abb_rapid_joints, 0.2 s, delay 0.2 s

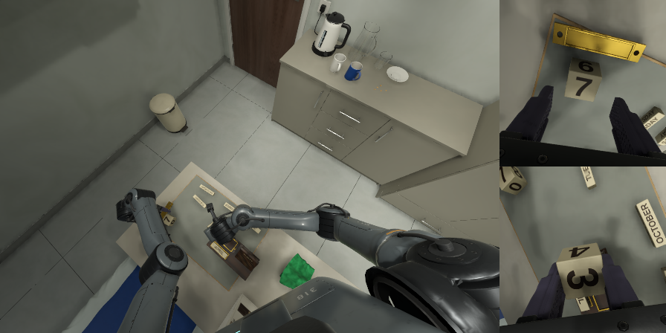R joints 15 10 -64 94 -37 -69 -91, 304 103 172, 21 26 -94, 26 -94 -20, 44. L joints 31 -8 33 49 69 -72 132, 454 328 98, -14 -15 -98, 67 -74 2, 69. Torso joints 661. Base. Camera 211 -23 989, 33 -15 -93, -41 -91 0
T_ROB_R: MoveAbsJ [14.6,9.8,-63.8,94.5,-37.4,-68.9,-90.6], vmax, fine, tool0;
T_ROB_R: g_MoveTo 44.3;
T_ROB_L: MoveAbsJ [30.6,-7.8,32.5,48.6,69.3,-71.6,131.9], vmax, fine, tool0;
T_ROB_L: g_MoveTo 69.3;
Set_torso [661.4];
Set_base [0.0,0.0,0.0];

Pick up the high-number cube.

T_ROB_R: MoveAbsJ [8.8,-1.8,-54.6,83.8,-56.6,-84.3,-95.5], vmax, fine, tool0;
T_ROB_R: g_MoveTo 36.1;
T_ROB_L: MoveAbsJ [30.1,-8.3,32.5,49.5,68.4,-69.5,132.5], vmax, fine, tool0;
